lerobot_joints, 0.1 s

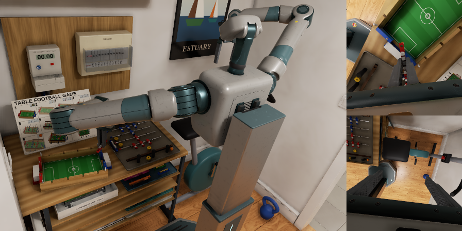R joints -15 130 22 117 127 -75 35, 461 -387 1377, 0 0 -100, 0 -100 0, 128. L joints 61 63 -87 110 70 -73 2, 497 382 957, 0 -1 -100, 74 68 -1, 11. Torso joints 916. Base. Camera -569 806 1903, 65 -54 -53, -57 -81 14
{"right_j1.pos": -14.7, "right_j2.pos": 130.5, "right_j3.pos": 21.9, "right_j4.pos": 116.9, "right_j5.pos": 126.7, "right_j6.pos": -75.5, "right_j7.pos": 35.3, "right_grip.pos": 100, "left_j1.pos": 61.0, "left_j2.pos": 63.3, "left_j3.pos": -87.2, "left_j4.pos": 110.3, "left_j5.pos": 69.7, "left_j6.pos": -72.7, "left_j7.pos": 2.2, "left_grip.pos": 9, "t1.pos": 915.8, "forward.pos": 0.0, "left.pos": 0.0, "turn_left.pos": 0.0}

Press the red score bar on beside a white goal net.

{"right_j1.pos": -14.7, "right_j2.pos": 130.5, "right_j3.pos": 21.9, "right_j4.pos": 116.9, "right_j5.pos": 126.7, "right_j6.pos": -75.5, "right_j7.pos": 35.3, "right_grip.pos": 100, "left_j1.pos": 59.8, "left_j2.pos": 69.4, "left_j3.pos": -85.4, "left_j4.pos": 103.3, "left_j5.pos": 73.6, "left_j6.pos": -69.1, "left_j7.pos": -1.0, "left_grip.pos": 0, "t1.pos": 915.7, "forward.pos": 0.0, "left.pos": 0.1, "turn_left.pos": 0.0}
